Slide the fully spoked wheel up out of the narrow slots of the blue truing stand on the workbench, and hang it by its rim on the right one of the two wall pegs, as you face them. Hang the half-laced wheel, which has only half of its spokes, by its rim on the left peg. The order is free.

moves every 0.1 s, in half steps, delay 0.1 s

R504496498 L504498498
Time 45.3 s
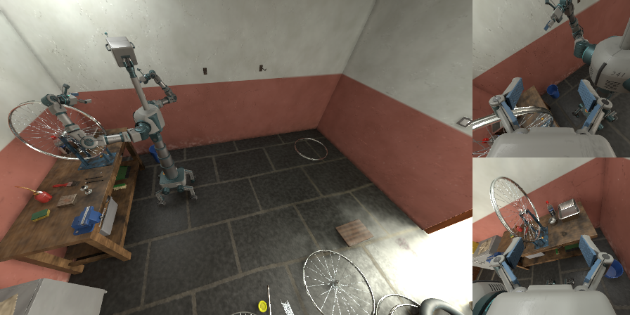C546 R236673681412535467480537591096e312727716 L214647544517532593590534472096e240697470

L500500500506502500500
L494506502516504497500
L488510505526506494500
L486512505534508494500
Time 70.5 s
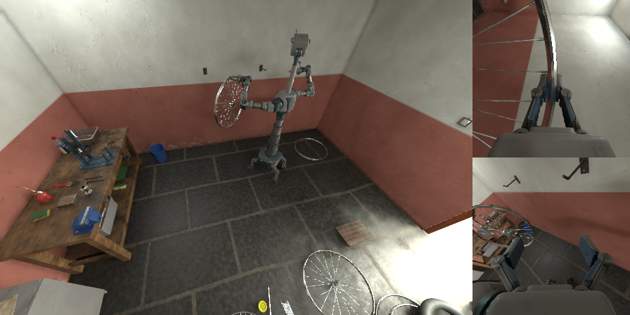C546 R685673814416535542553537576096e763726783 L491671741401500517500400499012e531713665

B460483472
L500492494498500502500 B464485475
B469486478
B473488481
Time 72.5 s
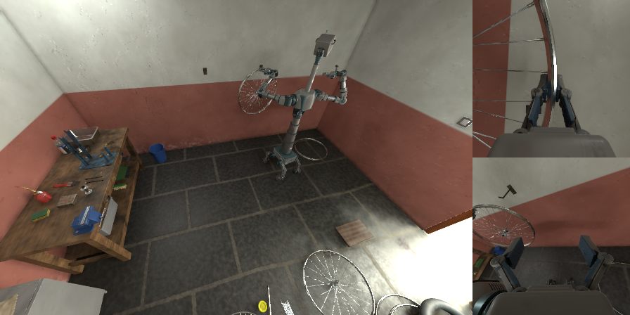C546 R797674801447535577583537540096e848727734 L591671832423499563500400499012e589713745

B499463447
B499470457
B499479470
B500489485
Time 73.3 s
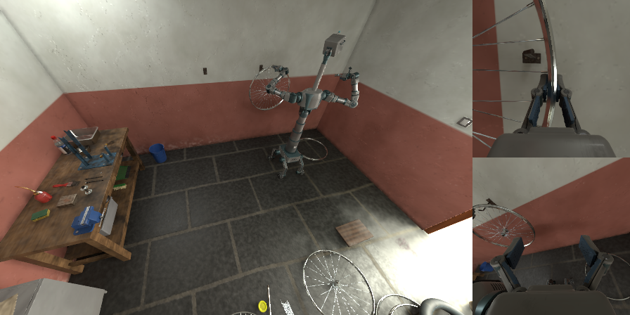C546 R828673790463535586590537524096e868726716 L632671859436500577500400500012e613713774

hold
hold
hold
hold
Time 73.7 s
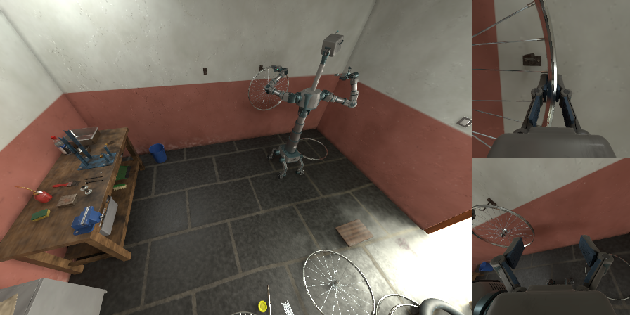C546 R827673790463535586590537524096e867727716 L630671859436500577500400500012e614713775

hold
L498494496 B500500500
L486500505497500508500
L475508518495500514500
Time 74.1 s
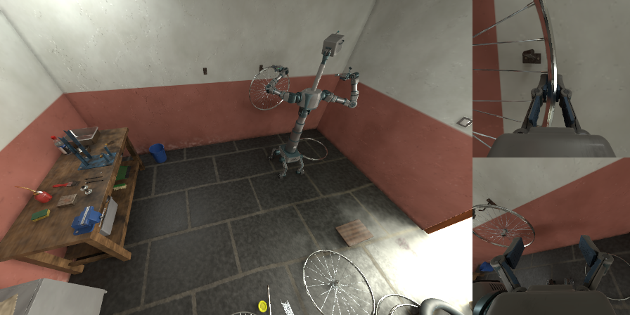C546 R829673790463535586590537524096e868727716 L633671859436500577500400500012e615713776

L466514530495498520500
L464514538495498518500
L469508544495498512500
L479500545496500506500
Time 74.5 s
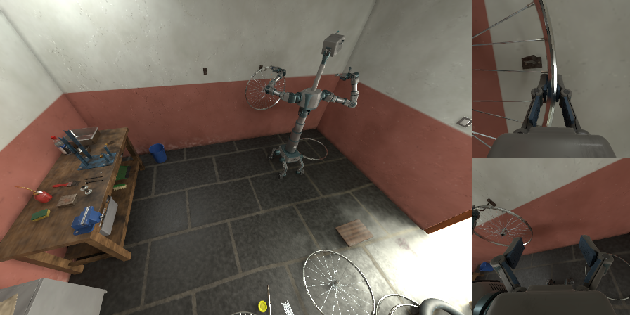C546 R828673790463535586590537524096e868727716 L626675867436494577511401502012e613715774

L485494545
L489494547498500502500
L489496543
L491500539
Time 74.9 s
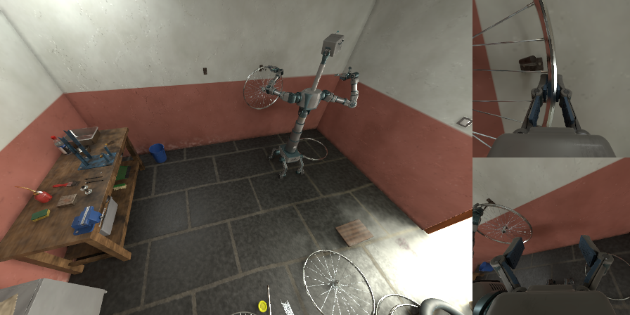C546 R828673790463535586590537524096e868727716 L622677879436494577512401503012e617715778

L490506535
L492510533
L492512529
L494512526
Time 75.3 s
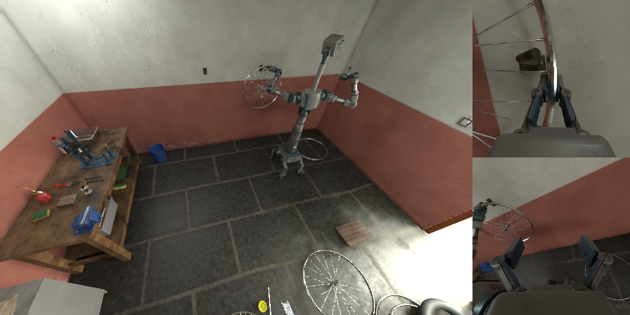C546 R828673790463535586590537524096e868727716 L619680888436494577513401503012e621716782

L495510518e513496509
L499506510e508496505
L498504504e509496507
L498506502
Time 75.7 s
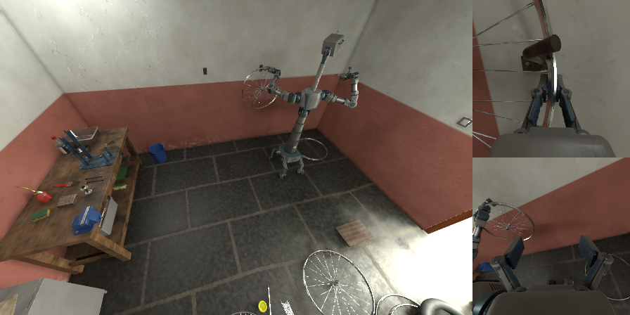C546 R828673790463535586590537524096e868727716 L618685894436494577512401503012e624716784

R502496494 L498504502
L500506502
L500500500496500506500
hold
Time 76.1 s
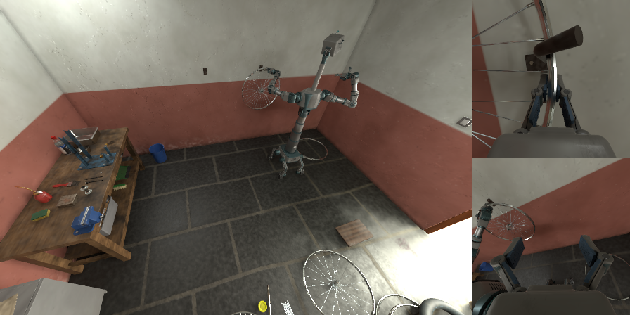C546 R828673790463535586590537524096e868727716 L617688896436494576513401503012e625718784

hold
hold
L502498496502500498526
hold
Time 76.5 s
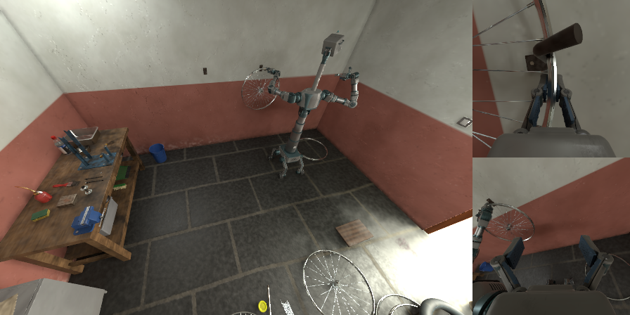C546 R828673790463535586590537524096e868727716 L617688896436494577514401505012e625717784

hold
hold
hold
hold
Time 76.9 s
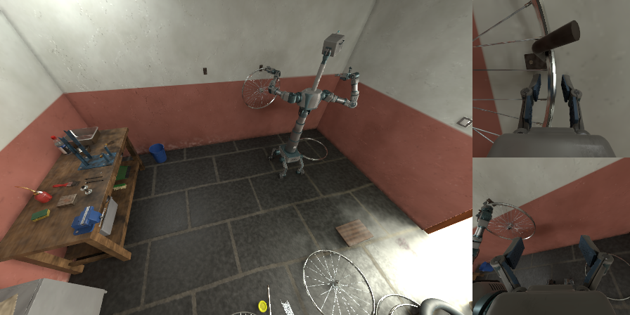C546 R829673790463535586590537524096e868727716 L618688896436494577514401503038e625718784

L498500494
L509500481
L524500464
L537500449
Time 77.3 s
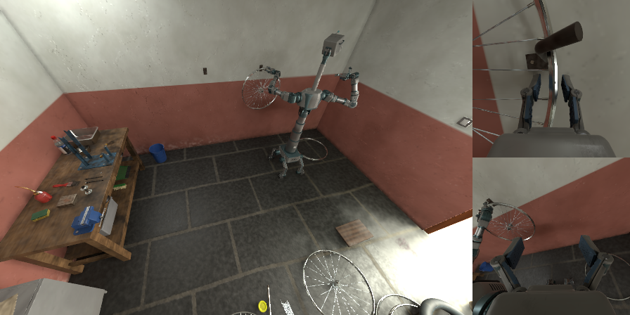C546 R829673790463535586590537524096e868727716 L619689895436494577514401504038e625718784

L544502437500500500513
L541506425
L531512416500500500532
L522516406e463516462
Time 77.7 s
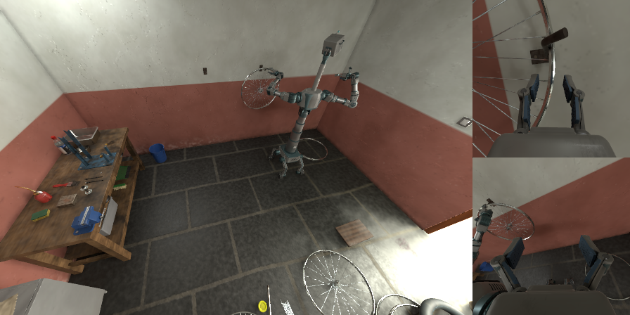C546 R829673790463535586590537524096e868727716 L627690882436494577514401504051e619722779

L515520401500498498527e461516456
L510520403e467514460
L508516413500498500517
L506512435500498500500
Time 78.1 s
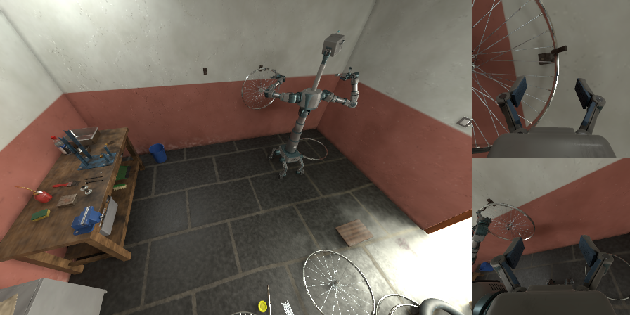C546 R829673790463535586590537524096e868727716 L632694862437494577514401504089e611726770

L505508456
L501504478
L499500492
hold
